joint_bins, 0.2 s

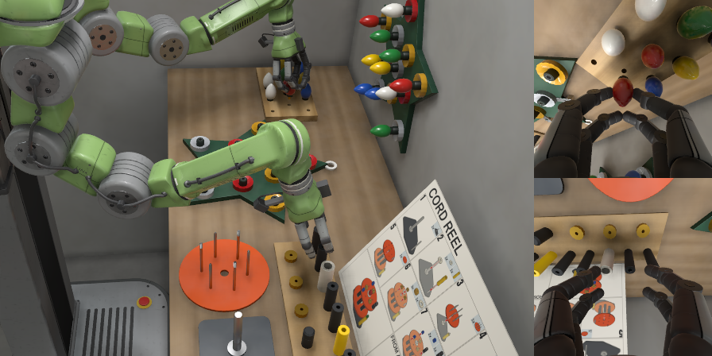R joints 11 -13 57 79 138 129 34, 541 -270 971, 34 0 -94, 0 100 0, 61, tips 18 -38 147, 18 38 147, -18 38 147, -18 -38 146. L joints 21 8 47 55 62 -125 -107, 592 307 932, 24 -24 -94, 70 71 0, 23, tips 18 19 146, 18 -20 146, -18 -7 142, -18 7 143. Torso joints 750. Base. Camera 292 -1079 1879, 13 73 -67, 99 -12 6

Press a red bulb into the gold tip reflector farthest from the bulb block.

128 128 128 128 128 128 128 123 128 128 128 128 128 128 128 128 128 128 128 128 117 113 144 136 133 118 147 16 128 128 128 128 128 128 128 128 128 128 128 128 128 128 128 128
